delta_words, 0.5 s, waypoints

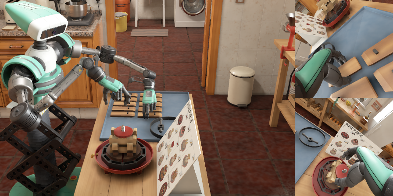R -141 745 1400, 3 100 4, 100 -3 -7, 68, tips 15 5 124, 24 86 126, 6 89 125, -10 40 66, -21 38 60. L -10 1008 1746, 1 100 -1, 4 1 100, 41, tips 15 -17 125, 24 -74 126, 6 -74 126, -10 -40 66, -21 -39 60. Base. Camera 1030, 0 46 89, 100 0 0

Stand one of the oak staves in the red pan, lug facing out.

R right 7 up 3 away 57 tipaway 10 ccw 24 tipright 5 close 35t500518500i500484500m500481500r500500501l500500500 L left 10 up 21 near 3 tipnear 1 cw 3 tipright 2 close 18t502474493i499515497m500512495r500500495l501499496 B500500501
